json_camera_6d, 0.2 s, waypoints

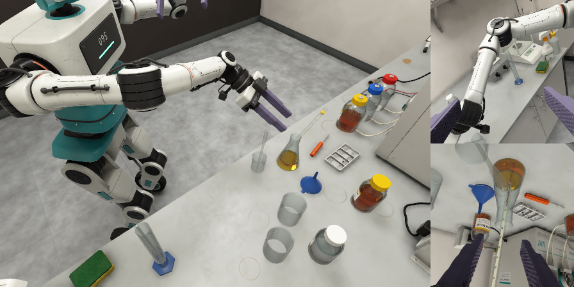R 219 -73 783, 76 61 23, 40 -72 57, 57. L -99 -395 720, 0 96 -27, -96 7 27, 128. Camera 747, -2 -66 -75
{"right": {"position": [0.219, -0.073, 0.783], "rotation": [-0.515, 0.340, 0.787, 0.402, -0.715, 0.572], "gripper": 0.057}, "left": {"position": [-0.099, -0.395, 0.720], "rotation": [-0.282, -0.257, -0.924, -0.959, 0.073, 0.272], "gripper": 0.128}}

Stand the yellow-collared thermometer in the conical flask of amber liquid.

{"right": {"position": [0.193, -0.095, 0.775], "rotation": [-0.593, 0.274, 0.757, 0.405, -0.711, 0.575], "gripper": 0.087}, "left": {"position": [-0.099, -0.395, 0.720], "rotation": [-0.282, -0.257, -0.924, -0.959, 0.074, 0.272], "gripper": 0.128}}
